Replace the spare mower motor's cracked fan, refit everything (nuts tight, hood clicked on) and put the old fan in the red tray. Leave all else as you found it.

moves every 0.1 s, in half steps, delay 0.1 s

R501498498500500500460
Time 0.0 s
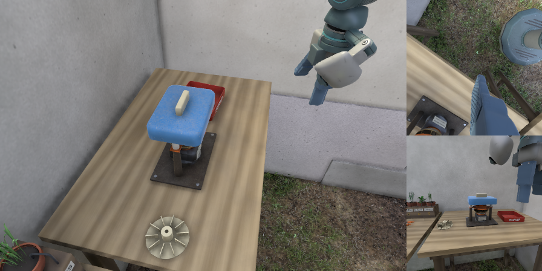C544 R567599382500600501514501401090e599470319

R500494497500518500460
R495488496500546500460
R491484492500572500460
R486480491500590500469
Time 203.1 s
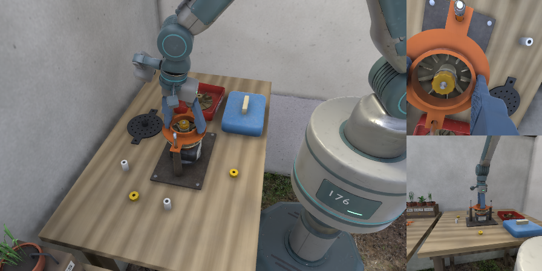C544 R475626391486599504404485523079e556499382

R502500501500498500511
hold
hold
hold
hold
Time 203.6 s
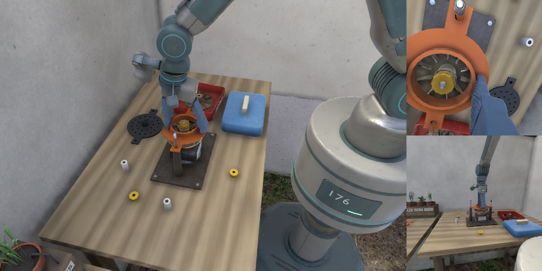C544 R475626391486599503403486522090e556499382

hold
R502496501
R499494502
R499484502
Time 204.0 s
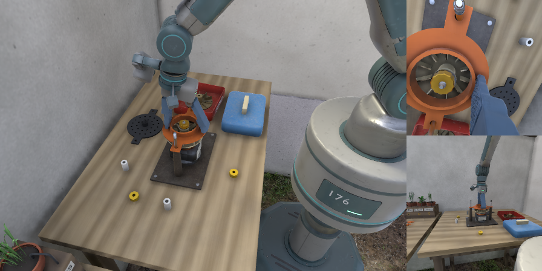C544 R475626391486599503403485522090e556499382

R499470502
R502460501
R503460500
R503470500
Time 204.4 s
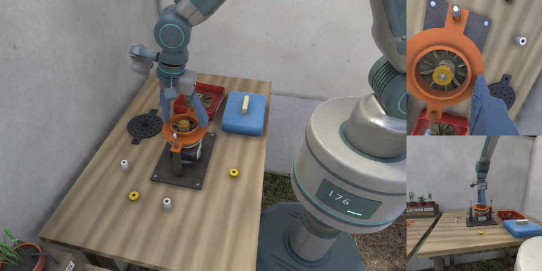C544 R474621391486599503404485522090e558498382

hold
hold
hold
R503476493500500500460
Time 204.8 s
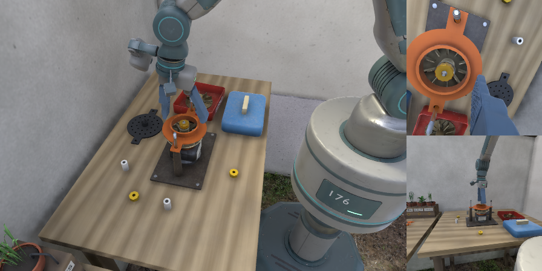C544 R474618391486599503403485522090e560497382

R504456480498500499460
R502444447498496496460
R500446415498492493500
R496464391499490492466
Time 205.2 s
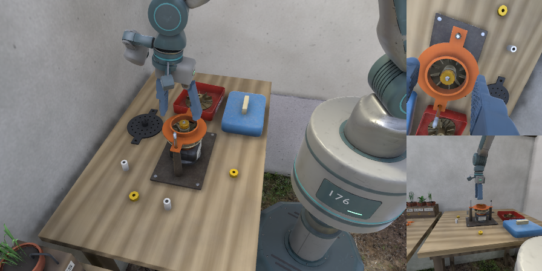C544 R474609383488599502403488520058e563495380

R498492382499490489500
R496526384497490487500
R497552392498490490500
R498580413498492493500
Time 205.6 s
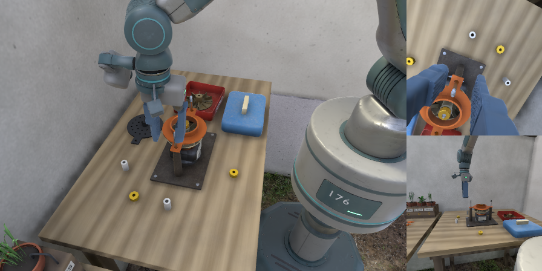C544 R473610357496600501401496513037e559497370

R500598433497494495500
R501608457
R502604476498498499500
R503582490
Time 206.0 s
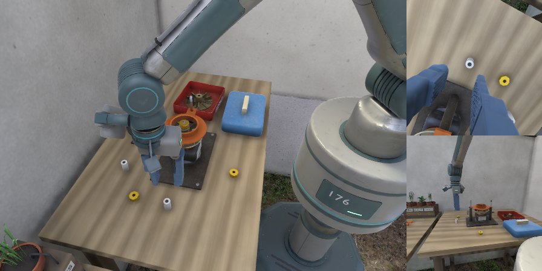C544 R472632344500600501400500509037e548507362

R503554497
R503524503
R503504503
hold
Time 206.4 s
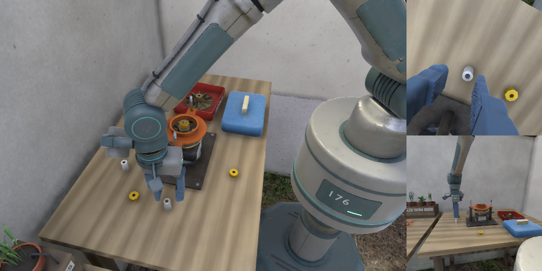C544 R472642343500600500400500509037e542514360

hold
R503516500
R502534501
R502542501
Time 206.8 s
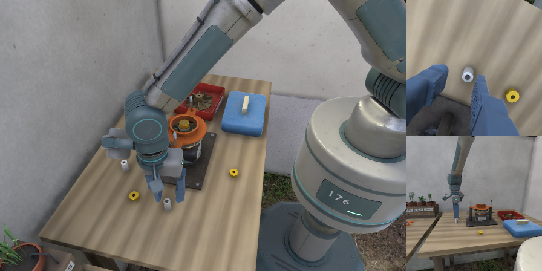C544 R472643343500600500400500509037e541514360

R503538503
R504528501
R504520501
R504510501
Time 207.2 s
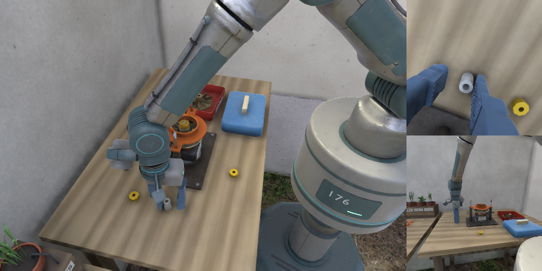C544 R472653344500600500400500509037e537519359

R506506499
hold
hold
hold
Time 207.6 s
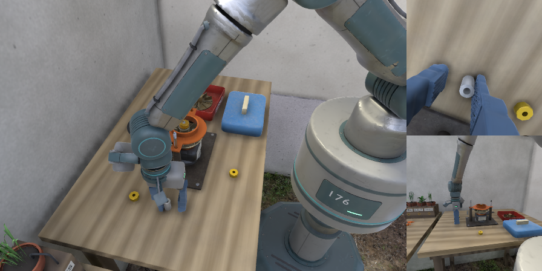C544 R473654343500600500400500509037e537520359

R502496501500500500463
hold
hold
hold
hold
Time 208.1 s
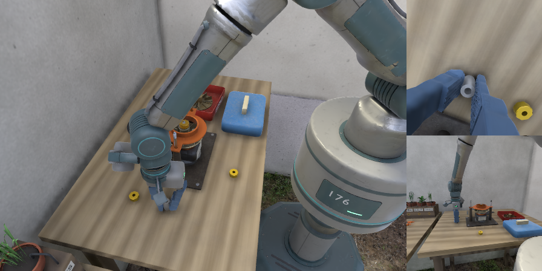C544 R473654343500600500400500509016e537520359

hold
R503488500
R504470501
R503446503
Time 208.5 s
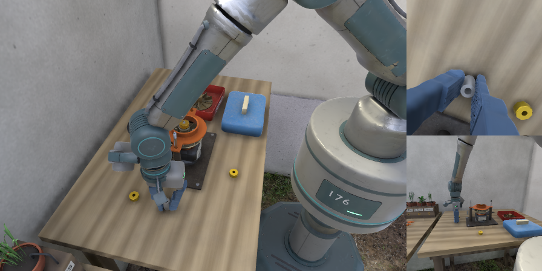C544 R473653343500600500400500509015e537519359

R502420504500498500500
R505402507500496500500
R507392511500494500500
R508390519500492500500
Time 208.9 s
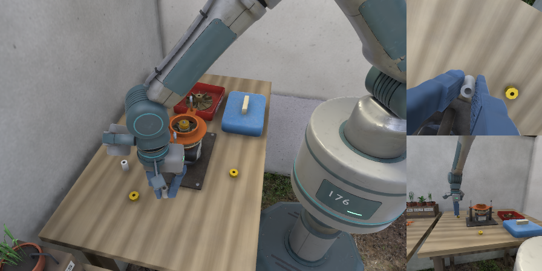C544 R473638344500600500400499507015e544511361

R507390526500490500500
R511400540498484499500
R516412557500478497500
R519440569501472498500
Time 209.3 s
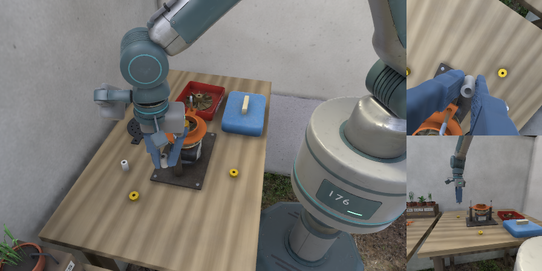C544 R474615350499600500400499498015e555501366

R518474576502468501500
R517500568500472500500
R514510550500480500500
R509512528502488501500
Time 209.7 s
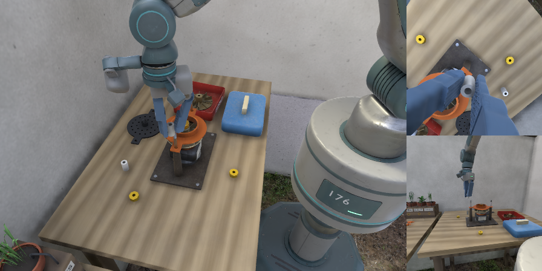C544 R478608365500600499403500477015e561496373

hold
R504498501
hold
hold
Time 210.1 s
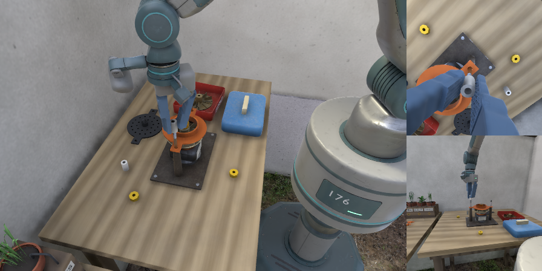C544 R478610369499600500404499472015e561496374

R502508501
R503518503
R504526501
R503532500500500500500
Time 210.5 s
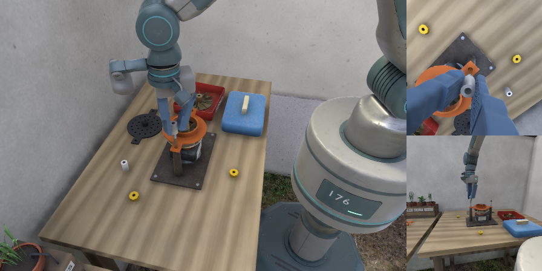C544 R479612369500600500404500472015e560497374

R503544500
R502550501
R502538501
R504524501
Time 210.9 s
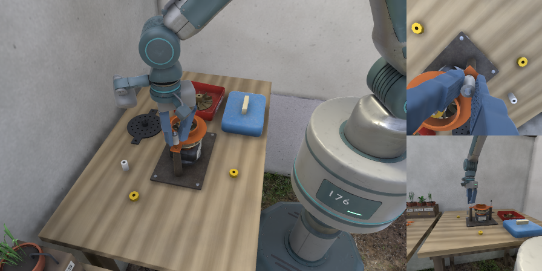C544 R479620369500600500404500472015e555500374

hold
hold
R503502500500500500522
hold
hold
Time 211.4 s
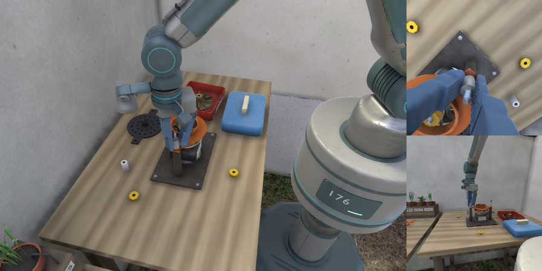C544 R479624369499600500404499472015e554501374

hold
hold
hold
hold
hold
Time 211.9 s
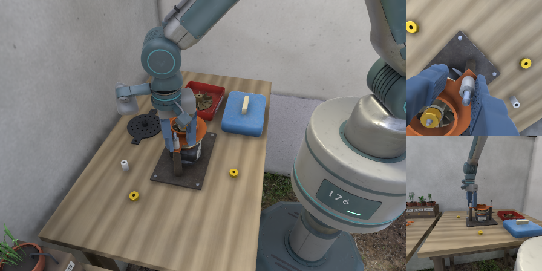C544 R479625369500600500404500472037e554501374

hold
R500494500
R497490500
R500474500
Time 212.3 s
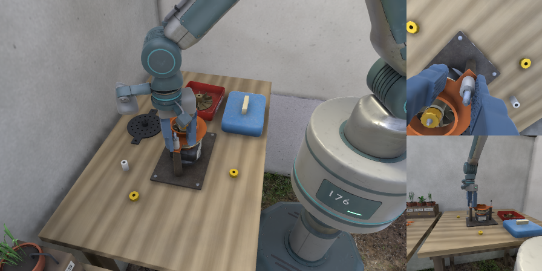C544 R478625369499600500404499472037e554501374

R503458500
R503448500500498500500
R496446502498494499500
R473450504500480500500
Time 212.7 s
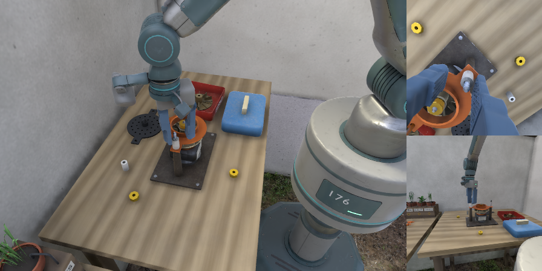C544 R478617369499600500404500471037e557498374

R448458507500462500500
R417468510500440500500
R395482512500424500500
R392514513500422500500
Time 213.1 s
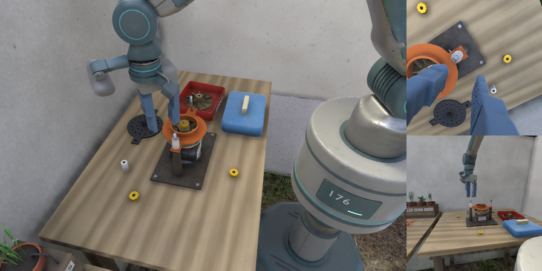C544 R467608370500600500416500446037e553502374

R400548512499428502500
R423578510499444502500
R448598507499460502500
R469608503500476503500
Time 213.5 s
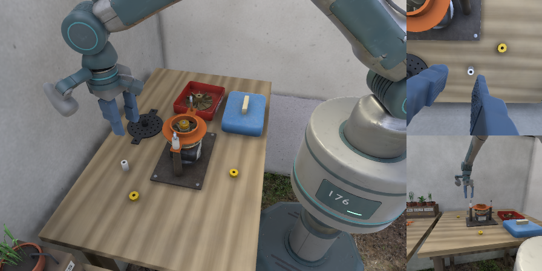C544 R447615372501600500451500413037e534520375

R485604503500488503500
R496578502500494503500
R502550501
R503522500
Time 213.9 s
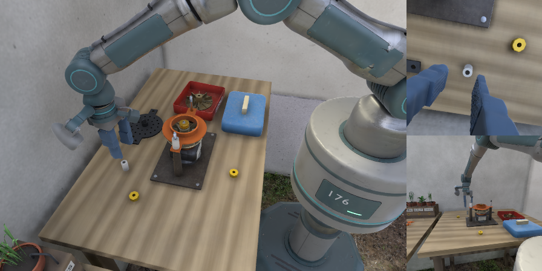C544 R440639373501600500467501406037e526532375

hold
hold
hold
hold
R503516503
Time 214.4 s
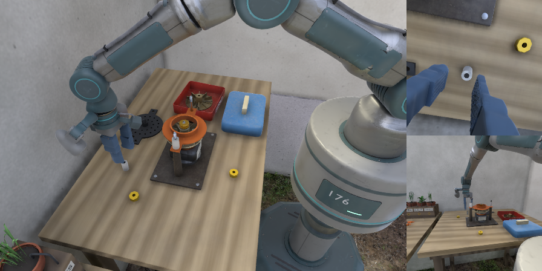C544 R440642373500600500466500406037e525533375

R503534503
R503542503
R502538501
R503530503
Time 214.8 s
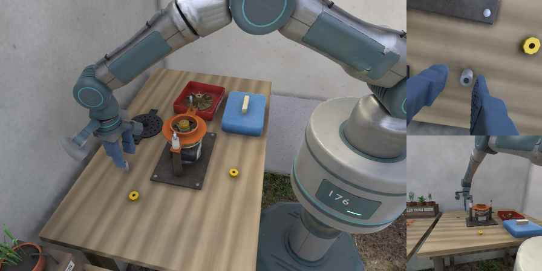C544 R440649373500600500466500406037e524536375

R503518503
R503510503
R503504505
R502500504
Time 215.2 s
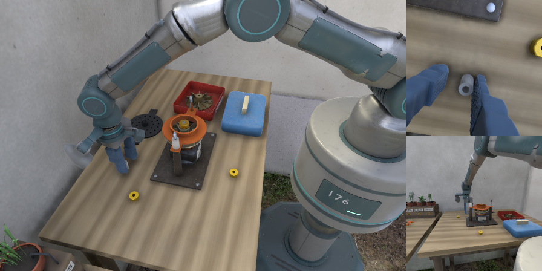C544 R440654374500600500466500406037e522539375

hold
hold
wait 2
R504496501500500500463
hold
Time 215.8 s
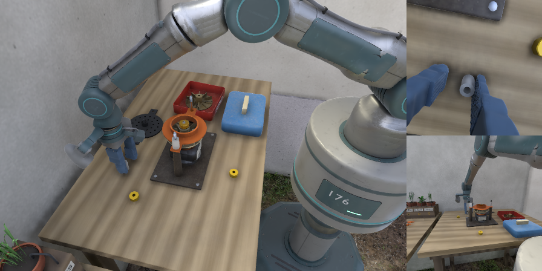C544 R440654374500600500466500406037e522540375

hold
hold
hold
hold
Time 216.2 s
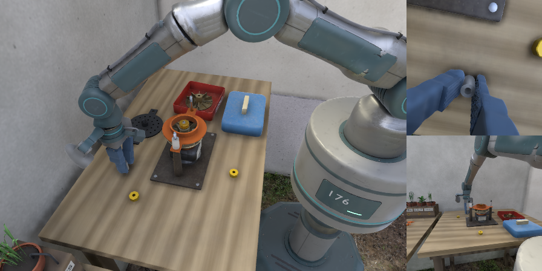C544 R440654374500600500466500406015e522539375

R503486500
R504466501499502502500
R512436507499506502500
R529410518500512500500
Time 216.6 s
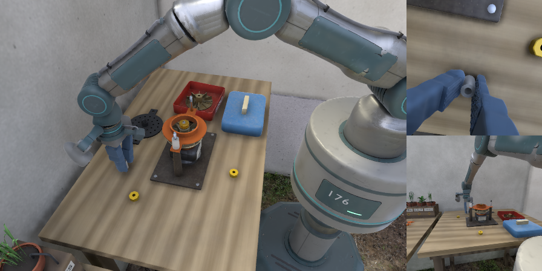C544 R440653374500600500466500406015e523537376

R546398532501522498500
R561400542500530497500
R573410549500536497500
R581418555501540498500
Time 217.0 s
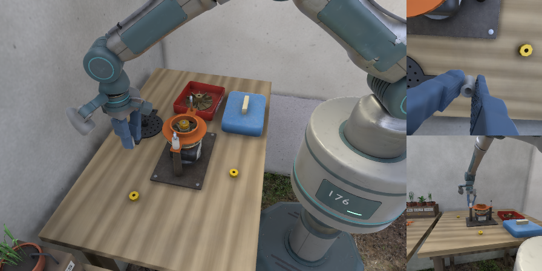C544 R449632380499600500452500412015e534521379

R589426559501542498500
R592434561500546497500
R592442564500548497500
R594450566501548498500
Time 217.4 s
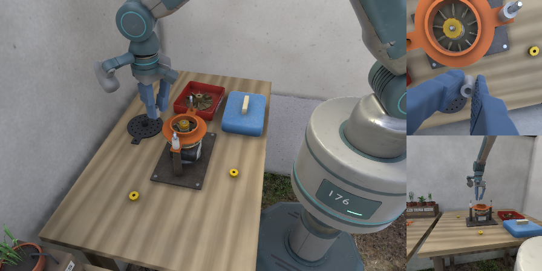C544 R467615393499600500427499432015e551504384

R587460561501542498500
R572474548501534498500
R546494532500524497500
R521512515
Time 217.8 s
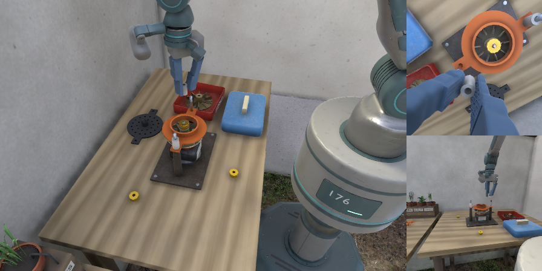C544 R485607405499600500409499458015e566494388

R506516505501502498500
R504508501
hold
hold
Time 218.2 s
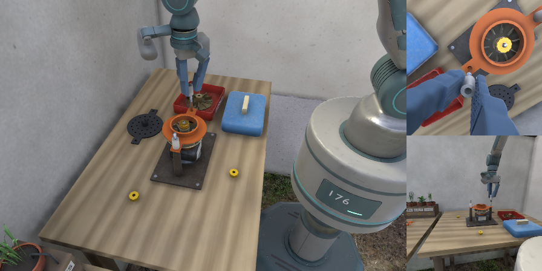C544 R487610407500600500407500463015e566494389

hold
R502506501
R502518501
R504528501
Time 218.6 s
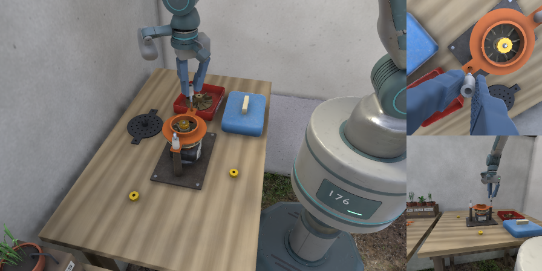C544 R488610407500600500407500463015e566494389

R504534501
R502544501
R502548501
R503540500
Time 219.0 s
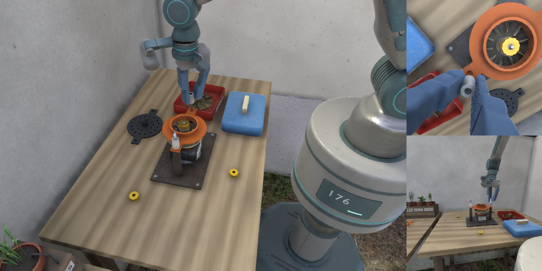C544 R488617407500600500407500463015e562496390

R503524500
R503510500
hold
hold
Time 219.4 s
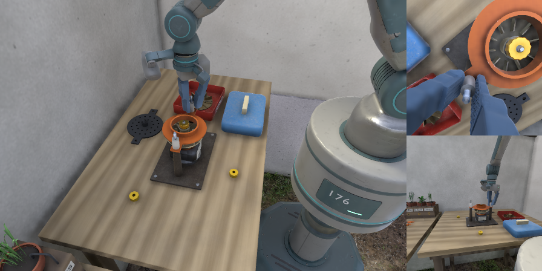C544 R488624407500600500407500462015e559498390

R503502500500500500522
hold
hold
hold
hold
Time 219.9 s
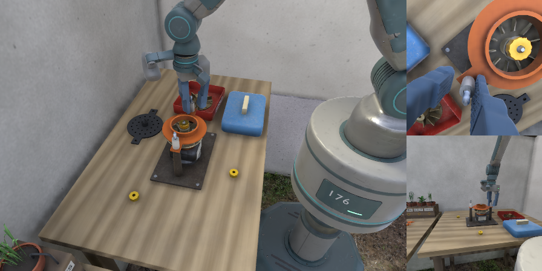C544 R488625407500600500407500462038e559498390

R503494503
R502494501
R498492499
R498484499
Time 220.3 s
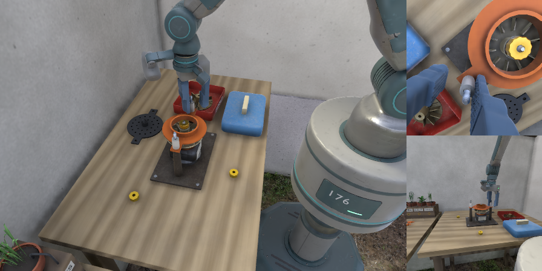C544 R488625407500600500407500463037e559498390

R500468500
R502450501
R502434501500498500500
R488432506500490500500
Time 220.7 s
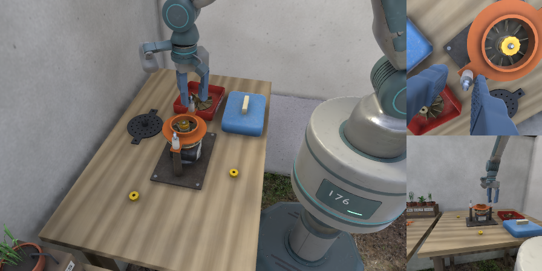C544 R487619407500600500407500463037e562496390

R467444512500476500500
R445476520500462500500
R427512526499448502500
R416542530499440502500
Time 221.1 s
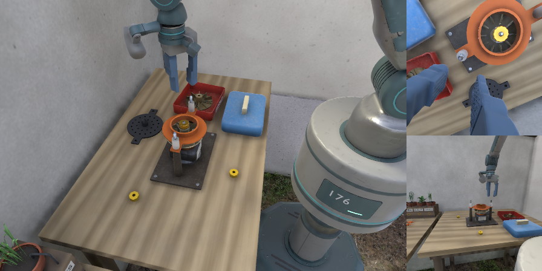C544 R478608410500600500418500443037e561497390

R416560530500440500500
R423572528500444500500
R427580526500448503500
R434582524499454504500
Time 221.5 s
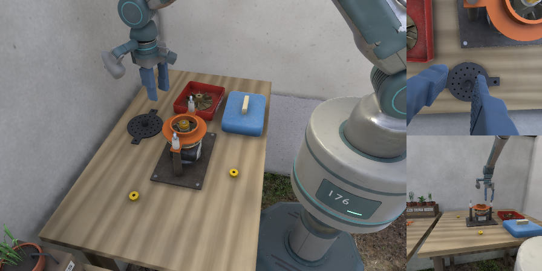C544 R460623416501600500450501413037e544512395

R444582522500460503500
R459570516500470503500
R478550508500482503500
R492528504500492503500
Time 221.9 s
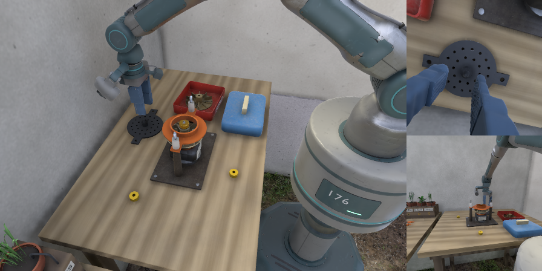C544 R448639420501600500475500403037e531528399

hold
hold
hold
R503498500
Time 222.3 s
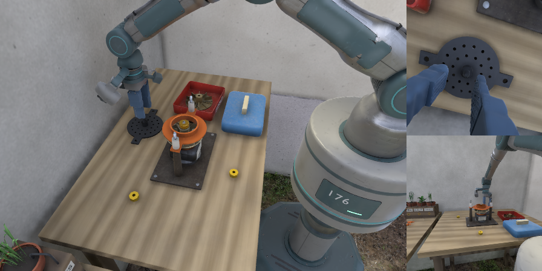C544 R448642420500600500477500403037e529531399

R503508500
R502526501
R503538503
R503542503
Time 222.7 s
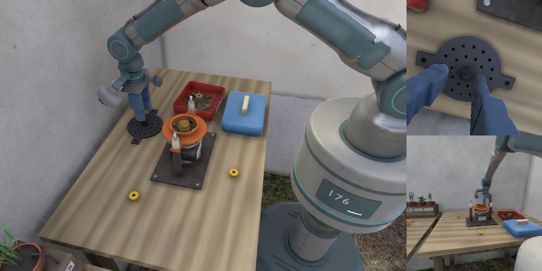C544 R448646420500600500477500403037e528533399

R503536503
R502526501
R503516503
R503508503
